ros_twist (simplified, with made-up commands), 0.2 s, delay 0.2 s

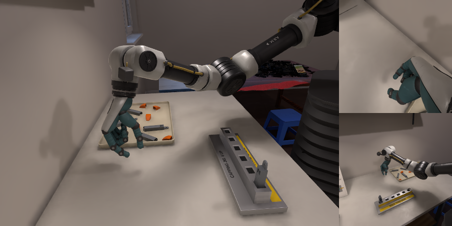R 563 -499 61, -15 45 -88, 76 -52 -39, 14, tips 15 27 124, 16 67 125, 6 43 74, -10 40 66, -21 39 60. Base. Camera 839 -165 366, -72 -54 -44, -59 81 -4

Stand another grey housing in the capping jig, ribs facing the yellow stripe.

twist: {linear: {x: -0.098, y: -0.230, z: -0.007}, angular: {x: -0.97, y: 0.31, z: -0.61}}
gripper: {position: 0.014}
thumb: {thumb_x: 0.000, thumb_y: 0.000, thumb_z: 0.000}
index: {index_x: 0.000, index_y: 0.000, index_z: 0.000}
middle: {middle_x: 0.000, middle_y: 0.000, middle_z: 0.000}
ring: {ring_x: 0.000, ring_y: 0.000, ring_z: 0.000}
little: {little_x: 0.000, little_y: 0.000, little_z: 0.000}
cmd_vel: {linear: {x: 0.000, y: 0.000}, angular: {z: 0.00}}
